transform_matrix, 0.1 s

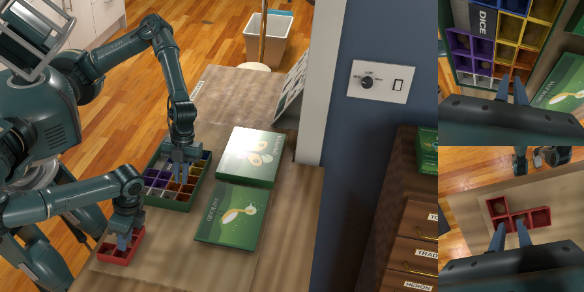R 400 -248 56, -14 -1 -99, -1 100 -1, 24. L 467 9 71, 0 -19 -98, 100 0 0, 11. Base. Camera 846 -1043 992, -20 79 -58, 97 25 1
right matrix: -0.990 -0.011 -0.140 0.400 -0.010 1.000 -0.007 -0.248 0.140 -0.006 -0.990 0.056; gripper: 0.024
left matrix: -0.001 1.000 0.000 0.467 0.981 0.001 -0.193 0.009 -0.193 0.000 -0.981 0.071; gripper: 0.011
base: 0.000 0.000 0.000

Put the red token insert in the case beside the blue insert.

right matrix: -0.990 -0.007 -0.137 0.400 -0.007 1.000 -0.005 -0.248 0.137 -0.004 -0.991 0.042
left matrix: -0.002 1.000 -0.004 0.482 0.986 0.001 -0.166 0.031 -0.166 -0.004 -0.986 0.084; gripper: 0.030
